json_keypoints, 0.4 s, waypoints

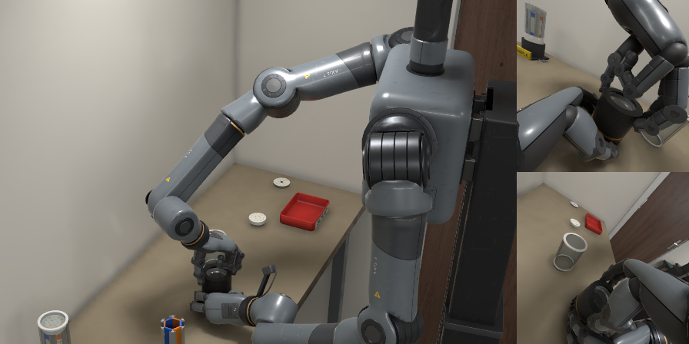R 450 -4 88, -2 0 -100, -62 -78 1, 63, tips 17 9 124, 27 88 125, 6 88 125, -14 43 56. L 446 1 23, 38 -77 -51, -90 -44 0, 61, tips 17 -7 124, 27 -84 124, 6 -84 124, -14 -43 56. Camera -1 1388 1198, 22 -84 -50, -96 -26 3
{"right": {"points": [451.9, -4.4, 208.3, 475.3, 28.5, 88.0, 424.0, -36.2, 88.7], "thumb": [16.9, 8.8, 123.7], "index": [27.3, 87.8, 124.9], "middle": [5.6, 87.9, 124.9], "ring": [-13.6, 42.9, 56.2]}, "left": {"points": [401.2, 93.8, 84.1, 410.1, -16.7, 23.2, 482.6, 18.4, 23.2], "thumb": [16.7, -6.7, 123.7], "index": [26.9, -83.8, 124.3], "middle": [5.6, -83.9, 124.5], "ring": [-13.6, -43.0, 56.5]}}

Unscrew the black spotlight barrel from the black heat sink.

{"right": {"points": [452.0, -3.8, 208.2, 490.7, 21.2, 87.6, 408.4, -26.5, 88.8], "thumb": [18.0, 1.0, 123.7], "index": [28.4, 95.1, 125.3], "middle": [5.6, 94.1, 124.8], "ring": [-13.6, 41.9, 59.7]}, "left": {"points": [401.8, 95.3, 82.9, 417.6, -12.6, 23.0, 476.9, 16.1, 23.2], "thumb": [19.8, -46.5, 115.8], "index": [25.0, -63.1, 121.4], "middle": [5.6, -65.7, 121.1], "ring": [-13.4, -42.1, 56.4]}}
